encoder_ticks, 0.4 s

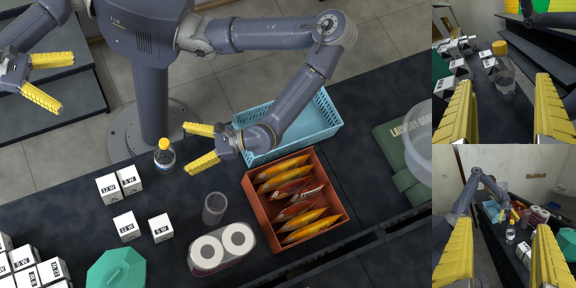R joints 85 19 -27 99 -86 90 -34, 462 9 393, -25 95 -21, 97 24 -8, 110. L joints 5 128 -21 127 17 49 -129, 428 316 156, 38 -85 -36, -91 -41 0, 109. Camera 908 470 1500, -37 -5 -93, -35 93 9
3014,2268,1739,3178,1073,3069,1665,110,2103,3504,1805,3494,2242,2603,584,109

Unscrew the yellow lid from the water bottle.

3100,2253,1631,3141,1038,3122,2017,96,2014,3386,1935,3564,2388,2383,560,87
